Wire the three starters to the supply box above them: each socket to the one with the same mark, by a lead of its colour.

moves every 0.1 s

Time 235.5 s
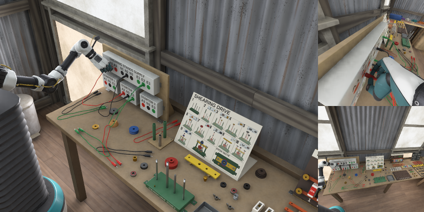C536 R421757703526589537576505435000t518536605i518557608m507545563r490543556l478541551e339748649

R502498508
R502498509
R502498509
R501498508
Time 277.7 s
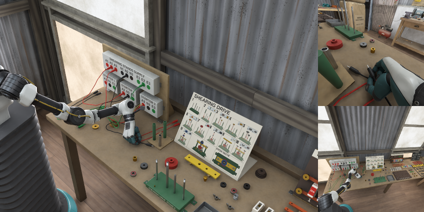C536 R472814595546587484466501406000t520535606i520548607m507545563r490541557l478541551e389760590

Rt497490499i497521500m499500508r500499507l500499505
Rt497488502i496523501m499501507l501498507
Rt497485503m500500506
R498499501t497487503i499506500m500499504r500500502
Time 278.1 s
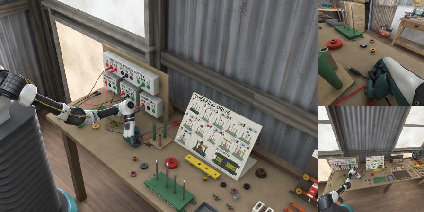C536 R472814595546587484466500406016t518527605i517571608m506545571r490540564l479539558e389760590

Rt497488502r500500502
Rt497490501
hold
hold
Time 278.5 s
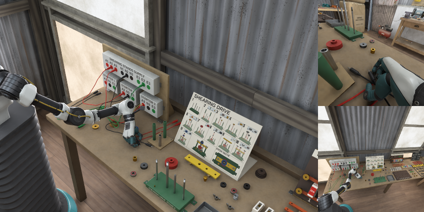C536 R472814595546587484466501406024t517519607i517572608m506544574r490540566l479539559e389760589

Rt498495500
R498501501500502501500t499500500i500498500
R498499500499507501500t499502500
R498497499499510500500t499503500i500497500
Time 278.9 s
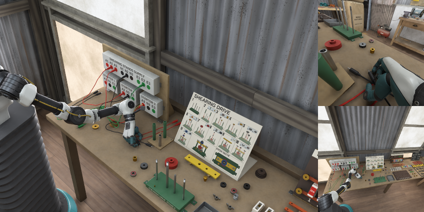C536 R472813595545588483463501407023t517520606i517571608m506544574r490540566l479539559e390758591

R498498499499507500500t500504500
Rt501505500i500499500
Rt500502499i500498499
R498499498t500500501i500499500
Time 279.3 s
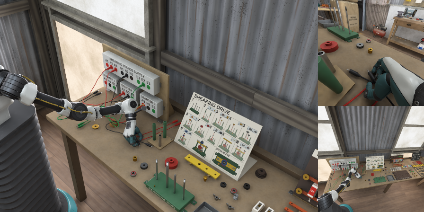C536 R472813595544587479457500410018t517524606i517569607m506544574r490540566l479539559e391756594

Rt499500500i500498500
Rt500500501i500499501
Rt501505500i501495500
hold
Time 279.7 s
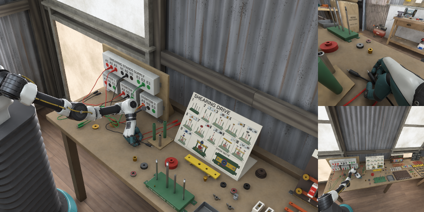C536 R471813595544587479457500410017t517524606i517567608m506544574r490540566l479539559e391755595

R498499499i500495500
Rt500504500i500495500
Ri501495500
Rt500503500i501495500
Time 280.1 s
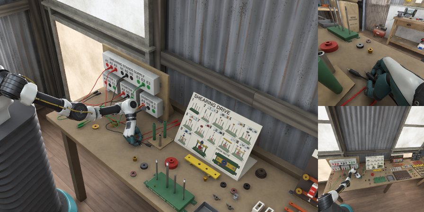C536 R472814595544587479457500410009t518528606i518561608m506544574r490540566l479539559e391756595

Rt499504500i500495500
Rt499505500i500495500
Rt499505500i500500499
Rt500503499i501496498
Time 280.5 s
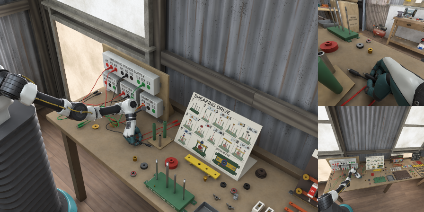C536 R472813595544587479457500410005t518531607i518557609m506544574r490540566l479539559e391755595

Rt500507497i501492496m500500498r500500498l500501498
Rt500510495i502489494m500500497r500500497l501500497
Rt500510495i502489494m500500497l501500497
Rt500510495i502489494m500500497r500500497l501500498
